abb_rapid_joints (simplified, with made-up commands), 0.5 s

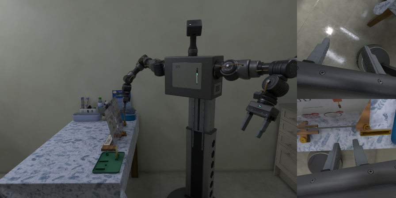R joints 74 126 -120 99 -36 2 104, 37 -727 196, 13 -10 -99, -67 -74 -1, 27. L joints 30 95 -27 125 -59 4 -87, 423 469 381, 43 -27 -86, -53 -85 0, 70. Torso joints 901. Base. Camera 1266 643 705, -74 -64 -23, -65 76 -3
T_ROB_R: MoveAbsJ [73.6,125.8,-120.2,99.0,-36.2,1.6,104.3], v10, fine, tool0;
T_ROB_R: g_MoveTo 27.3;
T_ROB_L: MoveAbsJ [29.6,95.1,-27.3,124.7,-58.8,4.2,-86.8], v10, fine, tool0;
T_ROB_L: g_MoveTo 70.0;
Set_torso [901.2];
Set_base [0.0,0.0,0.0];

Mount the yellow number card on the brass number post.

T_ROB_R: MoveAbsJ [72.3,119.3,-117.6,115.3,-35.9,-8.8,101.6], v300, fine, tool0;
T_ROB_R: g_MoveTo 24.2;
T_ROB_L: MoveAbsJ [29.6,94.9,-27.1,124.6,-59.1,4.2,-86.8], v10, fine, tool0;
